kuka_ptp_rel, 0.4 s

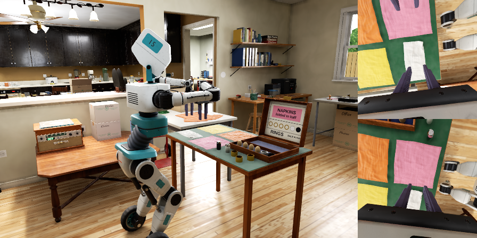R joints 93 16 -83 84 91 -98 -20, 484 -37 185, 0 0 -100, -100 4 0, 40. L joints 108 33 -104 92 -75 85 -35, 489 153 185, 0 0 -100, -100 3 0, 40. Torso joints 281. Base. Camera -656 -1470 578, 53 82 -21, 84 -54 -2

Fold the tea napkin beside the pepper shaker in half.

R: PTP_REL {A1 -4.31, A2 10.11, A3 -1.56, A4 4.37, A5 -3.15, A6 3.03, A7 -6.14}
L: PTP_REL {A1 -4.66, A2 -11.72, A3 -1.67, A4 -7.62, A5 -1.25, A6 -4.61, A7 3.73}
SET_torso({t1 1.7})
